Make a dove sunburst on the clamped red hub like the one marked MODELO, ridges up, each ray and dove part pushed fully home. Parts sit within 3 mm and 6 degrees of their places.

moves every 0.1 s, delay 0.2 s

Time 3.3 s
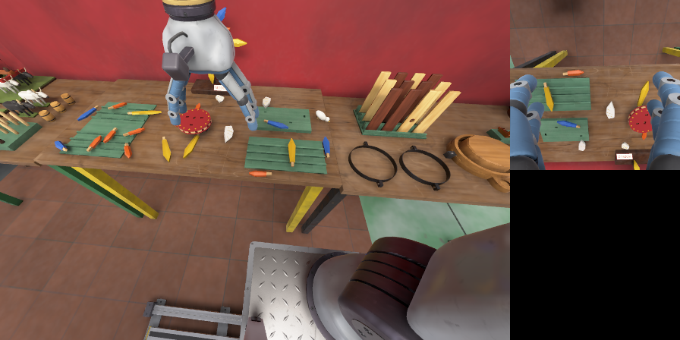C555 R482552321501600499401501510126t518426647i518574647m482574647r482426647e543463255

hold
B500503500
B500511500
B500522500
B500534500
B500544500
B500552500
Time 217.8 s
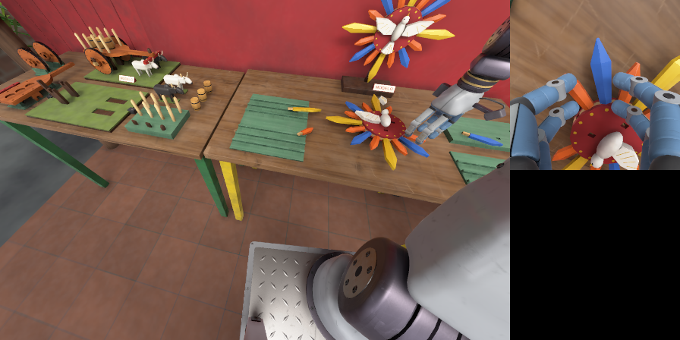C555 R631592354498600497405498469040t519472646i518528647m482528646r482472646e583479292

R507499535502543502500
R507500534502544503500
R508500533502544503500
R508500533501543504500
R508500533501543504500
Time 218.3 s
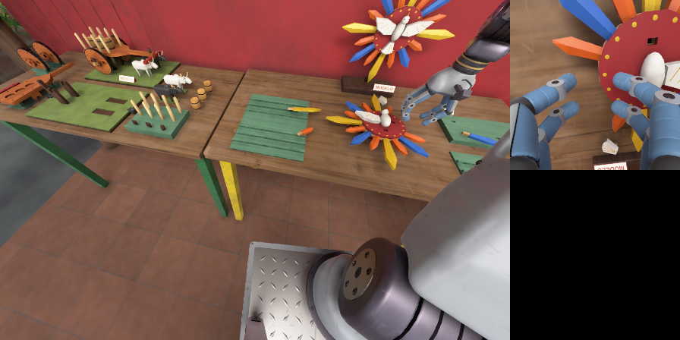C555 R635591375494600503416493553040t519472646i518528647m482528646r482472646e589487302

R508500533500544505500
R507500533500544505500
R507501534500543506500
R507500534499543506500
R508500534499543507500
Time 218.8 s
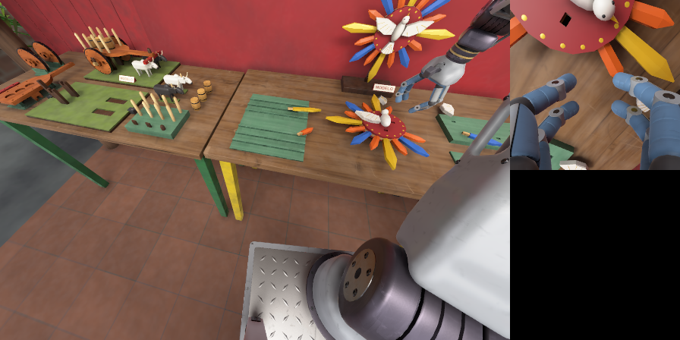C555 R639591391490599509472489595040t519472646i518528647m482528646r482472646e594497312

R507500534499543507500
R508501535498543508500
R508503537498540508500
R507507535499528506500
R504511529500515503500
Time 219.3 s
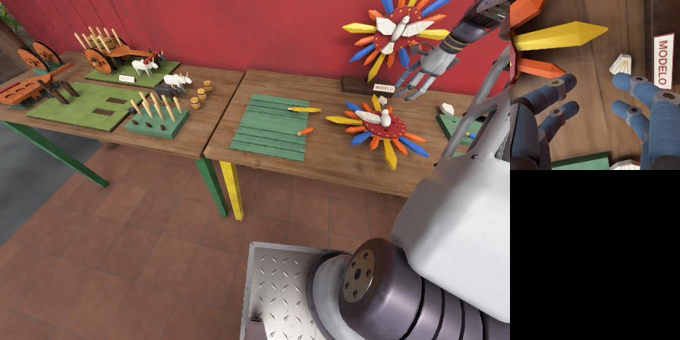C555 R643591410486598514549495587040t519472646i518528647m482528646r482472646e600514324

R502509517500506501500
hold
hold
hold
R502512502500496502500i500499500r500501500
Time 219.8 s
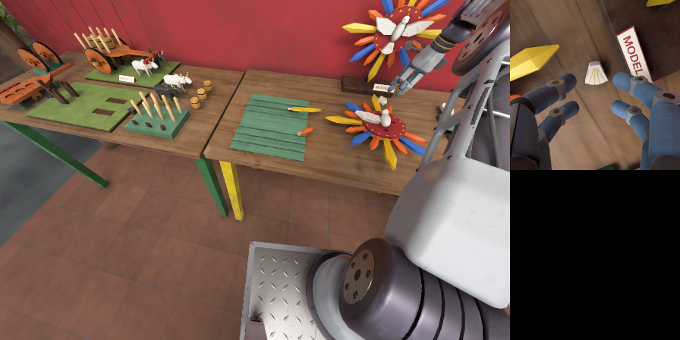C555 R644594418485598515561497580040t519472646i518528647m482528646r482472646e602526329

R503525504499493504500t500505499i500493499m500494499r500507499
R501534504499493504500t500501500i500499500m500499500r500501500
R497530503499495503500t500503499i500496499m500496499r500504499
R497522503t500499501i500502501m500501501r500498501
R498513502500499500500
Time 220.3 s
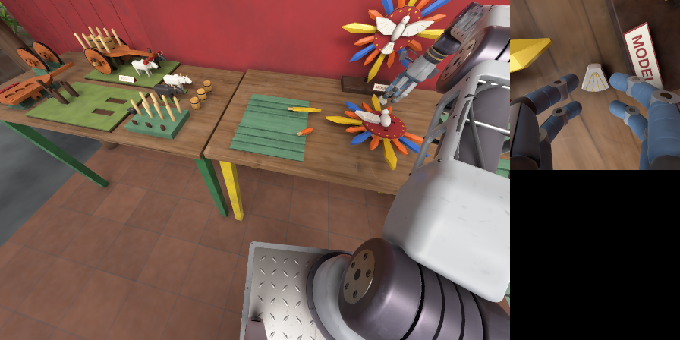C555 R644606419479597512553501585034t519475646i518525646m482525646r482475646e605539333

R499504501
hold
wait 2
Rt500504500i500495500m500496500r500504500
Rt500508500i500492500m500493500r500508500
Rt500511500i500489500m500490500r500511500
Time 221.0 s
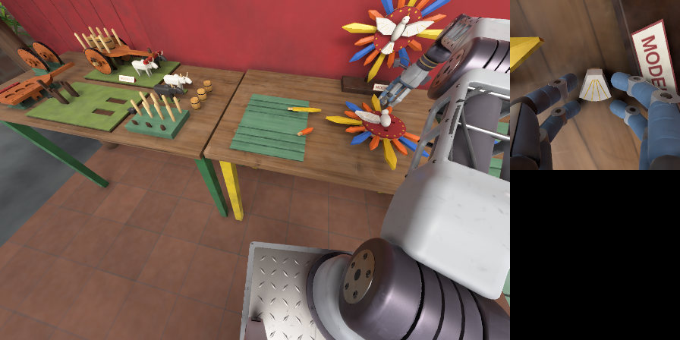C555 R644609420479597512552501585036t519474647i518526647m482526647r482474647e605540334

Rt500506500i500494500m500489500r500512500
Rt500501500i500498500m500495500r500506500
Rt500503499i500496499m500497500
Rt500510496i500486495m500492496r500509496
Rt500517493i500477490m500482491r500518491
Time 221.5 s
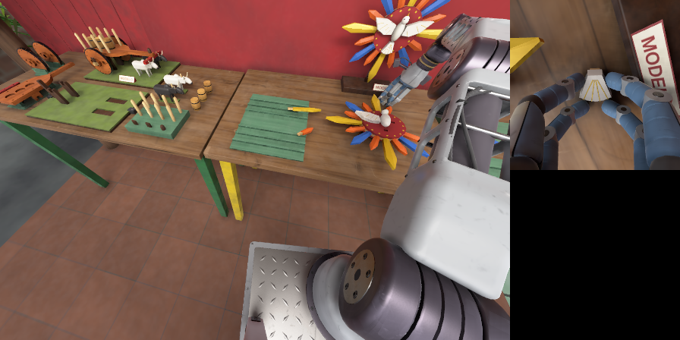C555 R644609420479597512552501585022t519482647i518520648m482515647r482486647e605540334

Rt500521491i500470486m500477488r500523488
Ri500472487m500484492r500516492
R500498500t499516494i500476490m500488495r500511495
R500493499t499513495i500480492m500492497r500508497
R499481498
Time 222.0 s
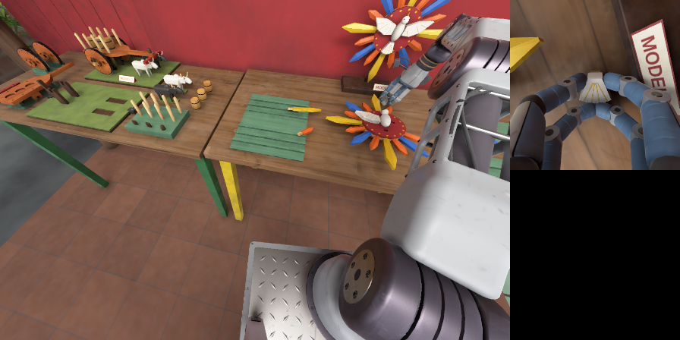C555 R644609420479597512552501585015t519485646i518517647m482506643r482495643e605540334

R497466495499502500500r500508496
R495454492496509500500
R492447488492518500500
R489456481490522499500
R486474473490522498500
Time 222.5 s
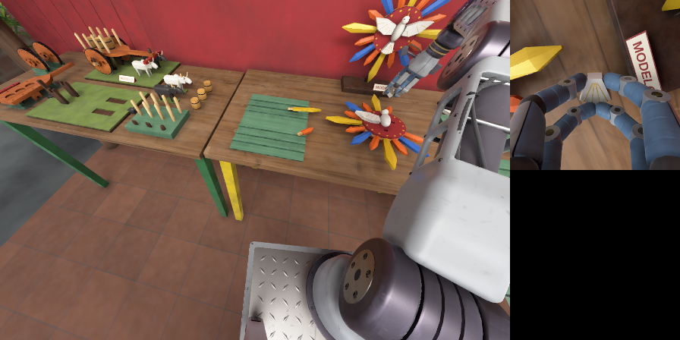C555 R642590416480598509564506577016t519485647i518517647m482506643r482495643e603530331

R484489468491522498500
R480495462491523498500
R476498455490525497500t499516493i500478490m500489494r500511494
R473500450490526496500t499518492i500474488m500485492r500514492
R471500448490527495500t500519491i500473487r500515491
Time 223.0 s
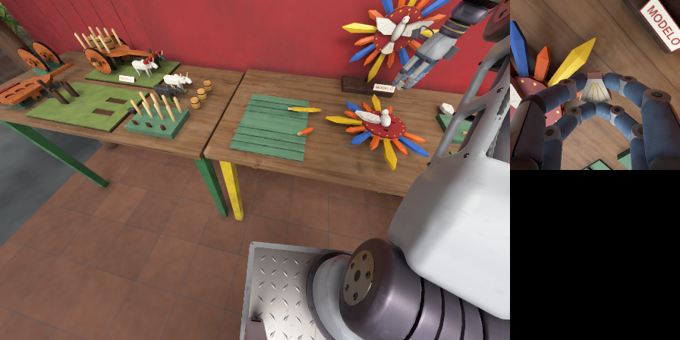C555 R633583400486599500588512546016t519485647i518517647m482506643r482495643e592503319

R471500446490528495500r500515492
R471500446490529494500m500485492
R472503447491527494500
R472508449493522494500
R478513460495515496500
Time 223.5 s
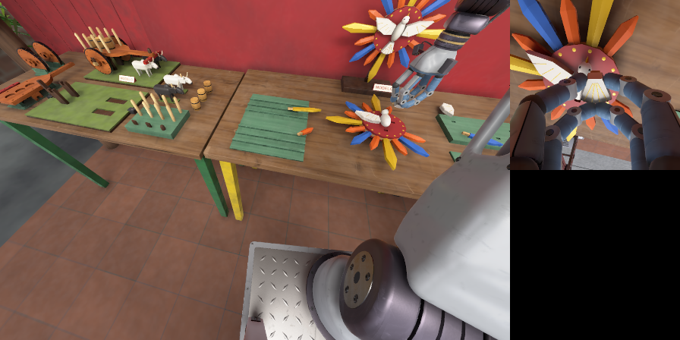C555 R618583372493599488600506495015t519485646i518517647m482506643r482495643e579482302

R488515477497508498500
R496514492t499516493i501476490m500488494r500511494
R499508498t499513495i501480492m500492496r500508496
R499504499i501480492
Ri501480492
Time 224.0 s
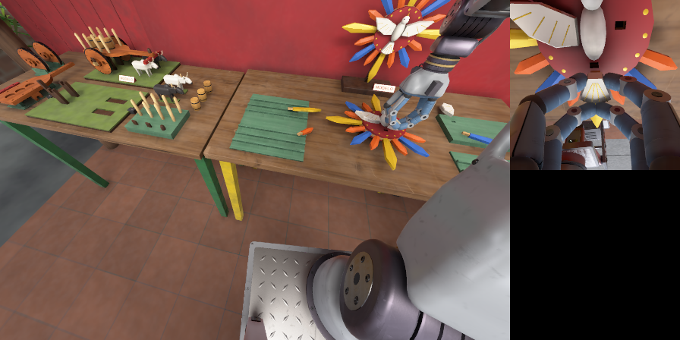C555 R611589357496599483597500476015t519485646i518517647m482506643r482495643e575478297

Ri501480492
hold
hold
R501504502498500501500
R501507504497499502500
R501508504
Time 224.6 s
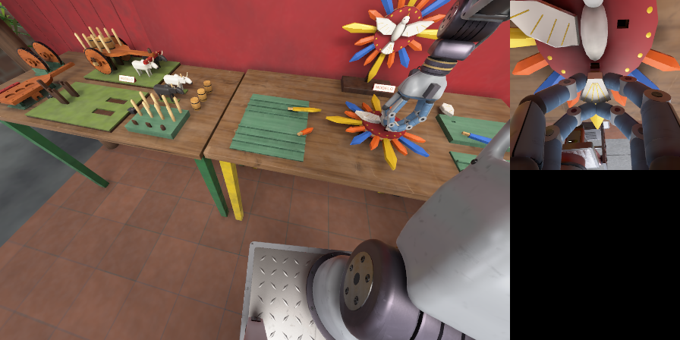C555 R611590357495598482597500476016t519485647i518517647m482506643r482495643e576479298

R500505501499500500500
R500506500
R500506500
R500505500
R500505500
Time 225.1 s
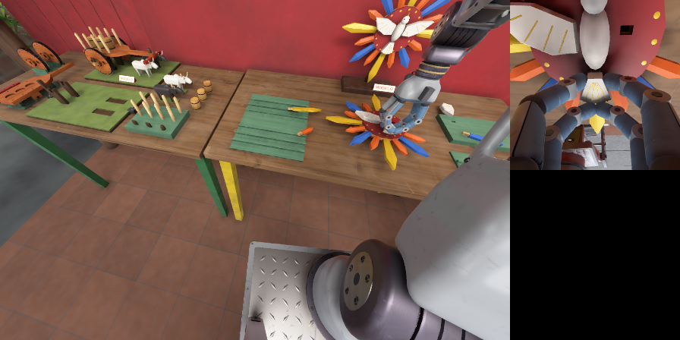C555 R611594358494598480597501476016t519485647i518517647m482506643r482495643e577481301

hold
hold
hold
Rt500507497i501490496m500496498r500504498
Rt500499500i500499500m500499500r500501500
Ri500501500m500501500r500499500
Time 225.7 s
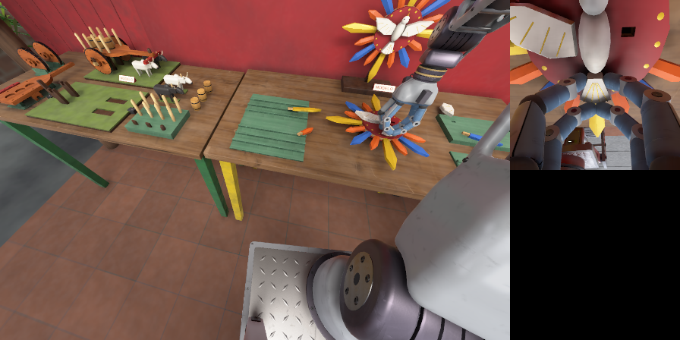C555 R611595358494598480597501476016t519485647i518517647m482506643r482494643e577481301

hold
Rt500500499i500501500m500501500r500499500
Rt500499500m500501500r500499500
Rt500495500i500504500m500506500r500495500
Rt500491500i500509499m500515502r500487502
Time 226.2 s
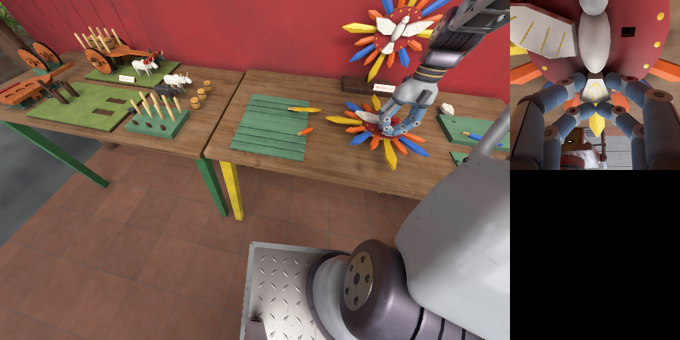C555 R611595358494598480597501476021t519482647i518519647m482509644r482492643e577481301

Rt499490500i500510500m500518503r500482503
Ri500507500r500485503
Ri500502500m500508501r500490501
hold
hold
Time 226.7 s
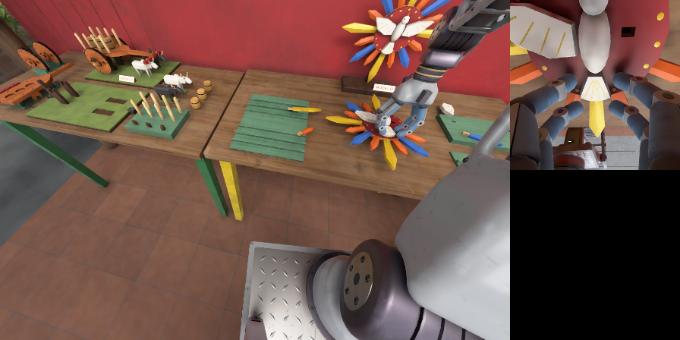C555 R611595358494598480597501476041t518472647i518529647m482526646r482475646e577481301

hold
R500497500
R500493500
R500490500
R498490500
R487494502
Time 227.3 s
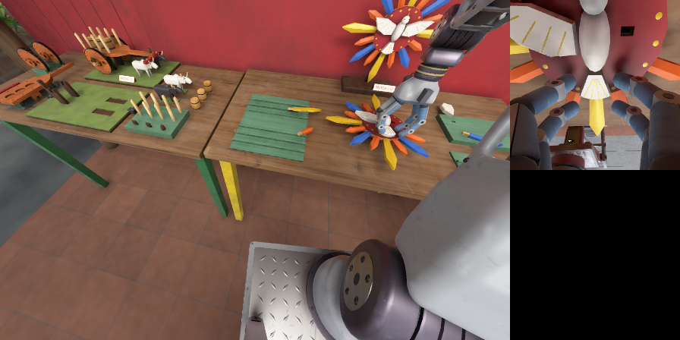C555 R611593358494598480597501477041t518471647i518528647m482528646r482472646e577481300

R477499505
R482505504
R494508501
R500509500
R500508500
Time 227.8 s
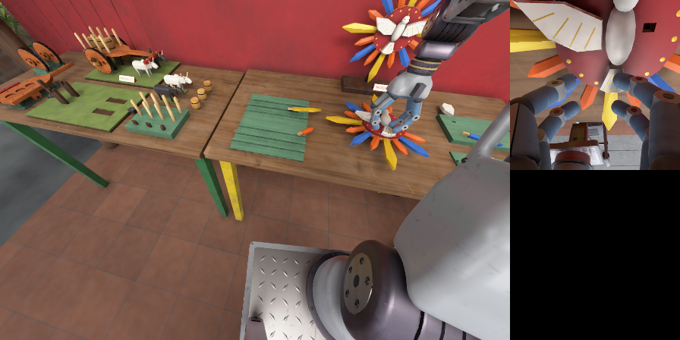C555 R604592360495598480597500477040t518471647i518528646m482528646r482472646e574480300

R499503500i500501501
R499498500i500502502
R500498500
hold
Ri500499500
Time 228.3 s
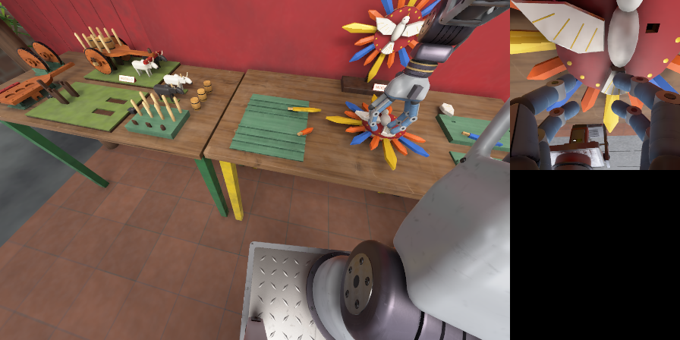C555 R604592360495598480597500476041t518471647i518529647m482528646r482472646e573480300

R500499499
R498499500t500502500i500498500m500499500r500501500
R489496502500501500500
R478493505500504500500t500505499i500492498m500493499r500507499
R463493508501511499500t500501500i500498500m500499500r500501500
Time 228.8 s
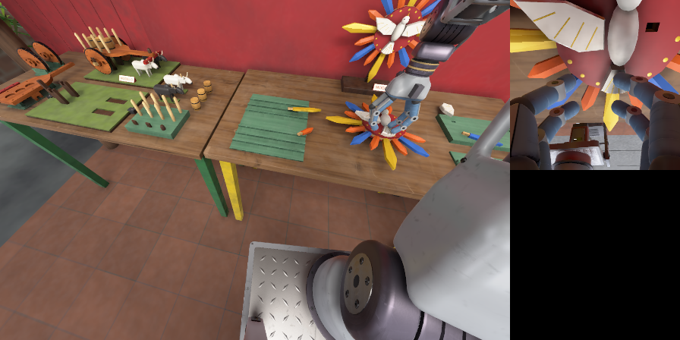C555 R603592360494598480597501476039t518472647i518528647m482528646r482473646e573479300

R451496511501518499500i500499500
R445498512501522499500t500507498i500491498m500491498r500509498
R445499511501523499500t500501500i500499500m500499500r500500501
R445499511501523499500t500504499i500495499m500495499r500505499
R446500512501523499500t500498501i500504501m500503501r500497501
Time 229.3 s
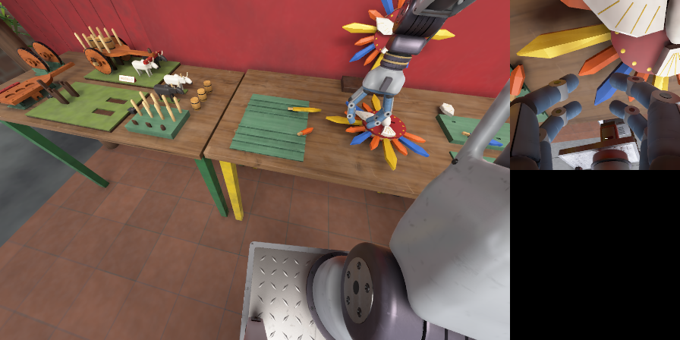C555 R577589365491598484585499447025t518478645i518520645m482521645r482480645e562476299

R445501511501522500500
R448502510501520500500t500498501m500503501r500497501
R458506508500514501500
R471510505500507501500
R485508502
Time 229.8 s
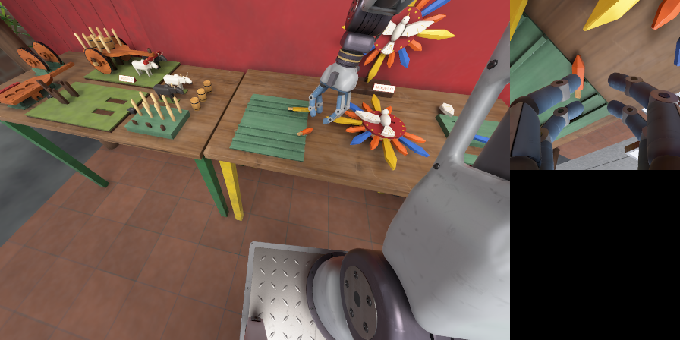C555 R550590371488599488560498420031t518476647i518523646m482523646r482477646e553476300

hold
hold
hold
R497511497t500502500i500498500m500498500r500502500
R493523493t500506498i500493498m500493498r500508498
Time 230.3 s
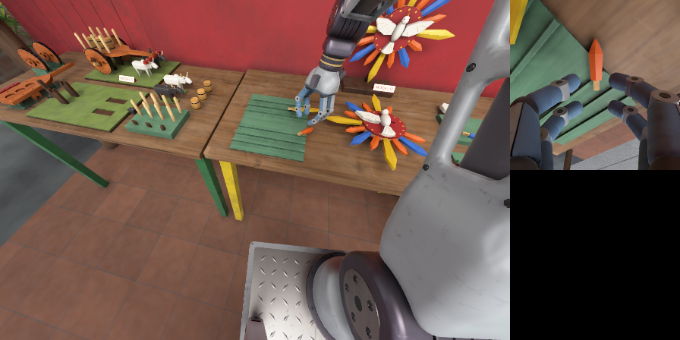C555 R546592372487599489559498419031t518476647i518524646m482524646r482476646e551477301

R493531492t500501500i500499500m500499500r500501500
R495529494500500499500i500501501
R496522496t500497501m500503501
R498512498500500500500
Ri500501500
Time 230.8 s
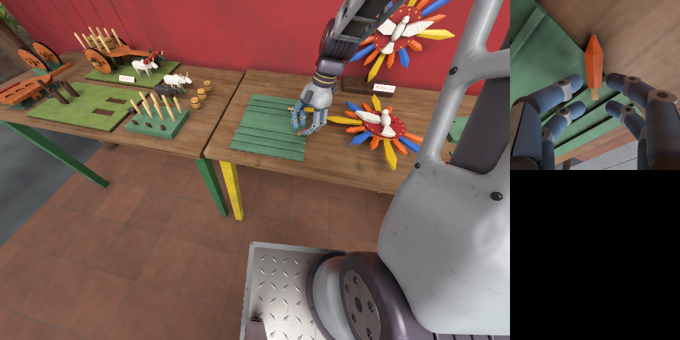C555 R543606368488599488559498419028t518478646i518522647m482522646r482478646e550480306

R500501500
hold
hold
Rt500503500i500496500m500497500r500503500
Rt500505500i500495500m500496500r500505500
Rt500505500i500495500m500496500
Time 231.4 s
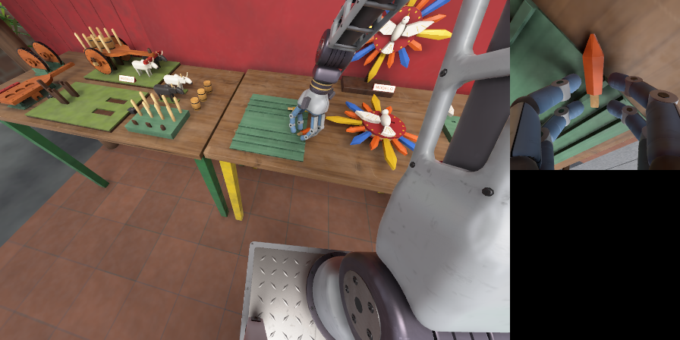C555 R543607368488599488559498419028t518478647i518522647m482522646r482478646e550480307

Rt500505500i500495500m500496500r500505500
Rt500505500i500495500m500496500r500505500
Rt500505500i500495500m500496500r500505500
Rt500499500i500499500m500496500r500505500
Rt500499499i500500499m500496500r500505500
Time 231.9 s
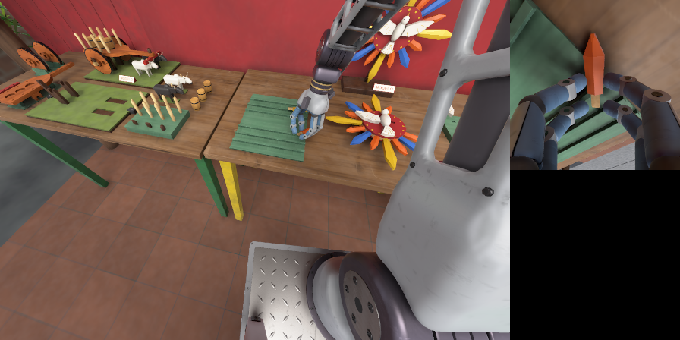C555 R543607368488599488559498419016t518484647i518517647m482516646r482486646e550480307

Rm500496500r500505500
Rm500495500r500505500
Ri500498500m500499500r500501500
Rt500506498i500491497m500492496r500508496
Rt500511496i500484494m500485493r500515492
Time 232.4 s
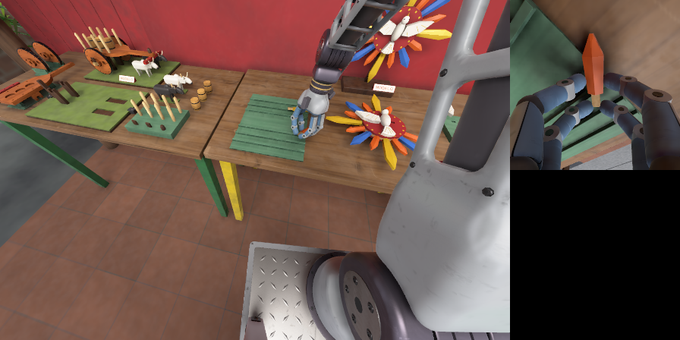C555 R543607368488599488559498419018t518483646i518517647m482513647r482490647e550480307

Rt500514494i500480491m500481490r500520489
R503500500t500512495i500480491m500482491r500518491
R508499499
R511499498
R511499498
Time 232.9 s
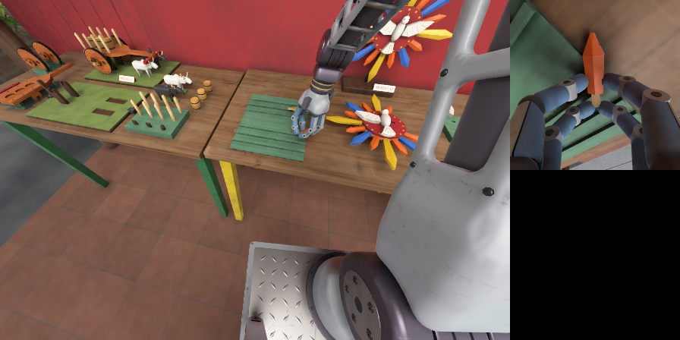C555 R545607368488599488559498419014t518485645i518515646m482511645r482492646e551480306

R508500499i500486494m500487494
R504501499
Rt500506498i500488496m500489496r500512495
Rt500505499i500490497m500491497r500510496
Ri500490496r500511495
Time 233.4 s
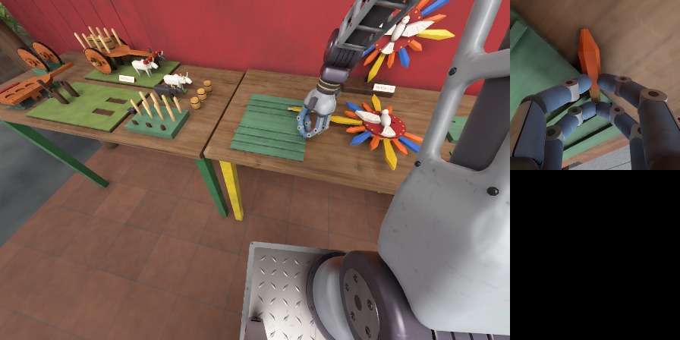C555 R548606368488599489559498419005t518489644i518510645m482506644r482495645e552480306

Rt500503499i500495498m500495498r500506497
Rt500500499i500500499m500500499r500500499
hold
Rt500499500i500501500m500501500r500499500
Rt500499500i500501500m500501500
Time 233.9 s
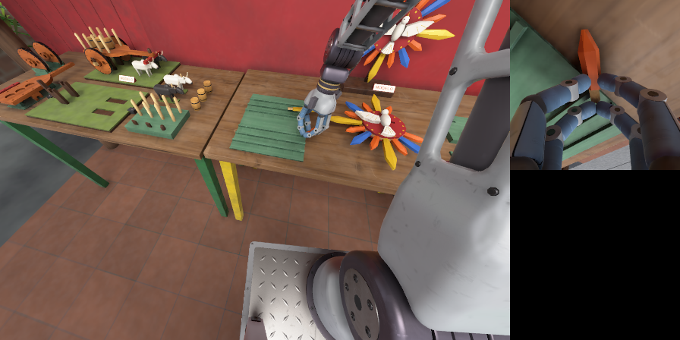C555 R548606368488599489559498419007t518488644i518511645m482507644r482494645e552480306

Rt500498500i500501500m500501500r500499500
Rt500494500i500505500m500505500r500495500
Rt500487502i500511501m500513502r500486501
Rt500486502i500512501m500515502r500484501
Rt500492501r500487501
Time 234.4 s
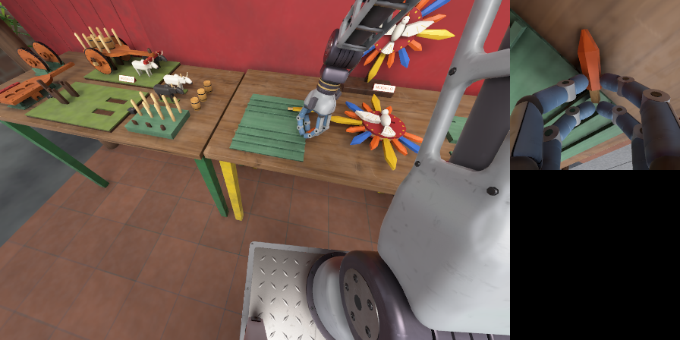C555 R548607367488599488559498419019t518481645i518517645m482513645r482488645e552480306

Rt500499501m500507501
Rr500496501
hold
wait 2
R501488501t500499500i500501501m500502500r500499500
R503475504499500500500
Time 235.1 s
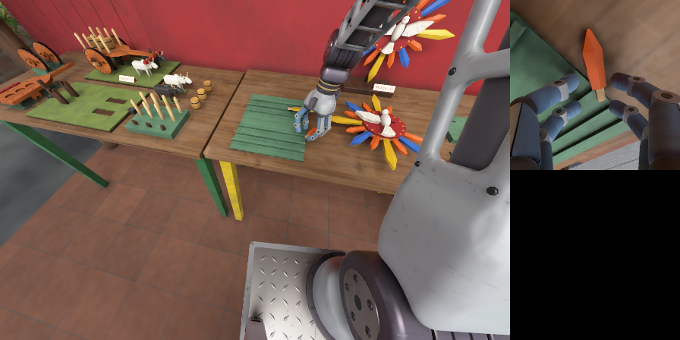C555 R548607367488599488559498419034t518475647i518525646m482525647r482475647e552480306

R510465511497500499500r500499500
R516466518496500498500
R518480518497500498500
R514496514498500498500
R508503508
